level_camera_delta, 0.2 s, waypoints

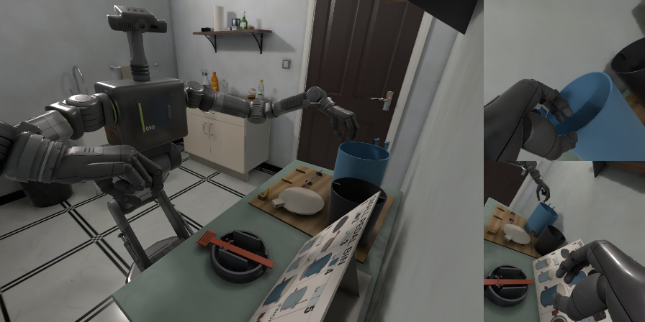R -179 243 354, 37 91 19, 81 -42 42, 21, tips 15 29 124, 23 65 126, 6 65 125, -10 40 66, -22 39 60. L 415 317 859, 25 91 -33, -54 42 73, 22, tips 15 -28 124, 23 -66 126, 6 -65 125, -10 -40 66, -22 -39 60. Base. Camera 1383, 0 44 90, 100 -1 0

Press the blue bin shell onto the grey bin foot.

R500500500500500500501t500500500i500500500m500500500r500500500l501500499 L498521501499500500501t500500500i500500500m500501500r500501500l500500500
